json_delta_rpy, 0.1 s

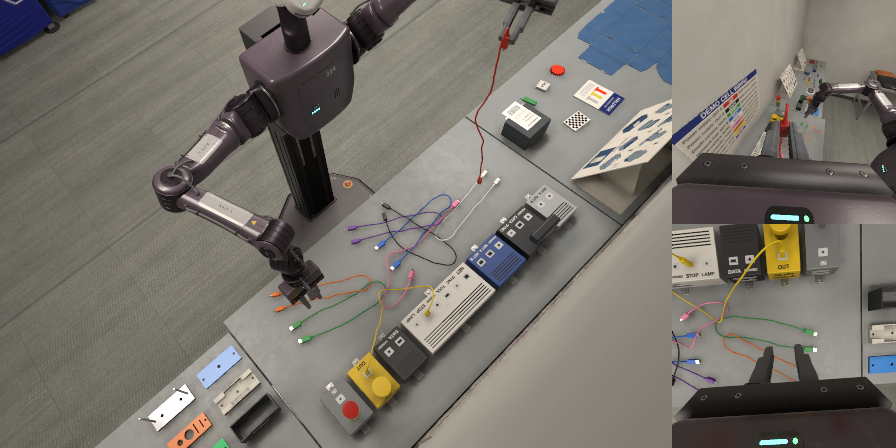R 516 -412 212, 25 0 -97, 0 -100 0, 30. L 561 184 744, 25 -88 -41, -96 -27 0, 12. Base. Camera 946 -539 1438, -40 24 -88, 67 74 -10

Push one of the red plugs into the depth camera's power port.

{"left": {"position": {"x": -8.3, "y": -6.6, "z": -7.7}, "grip": 0.00}}
